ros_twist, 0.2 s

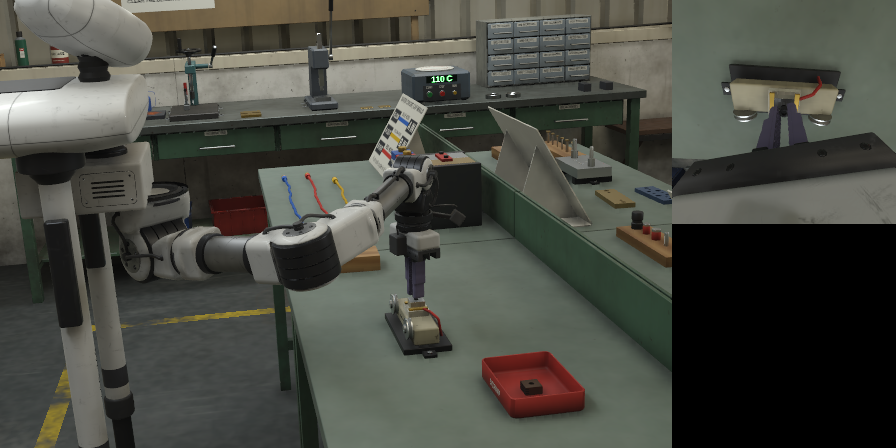R 706 19 89, 0 0 -100, 29 -96 0, 12. Base. Camera 387 -1581 675, 11 96 -27, 99 -12 -5

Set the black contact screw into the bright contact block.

twist: {linear: {x: 0.001, y: 0.000, z: 0.000}, angular: {x: 0.00, y: 0.04, z: -2.16}}
gripper: {position: 0.007}
cmd_vel: {linear: {x: 0.000, y: 0.000}, angular: {z: 0.00}}
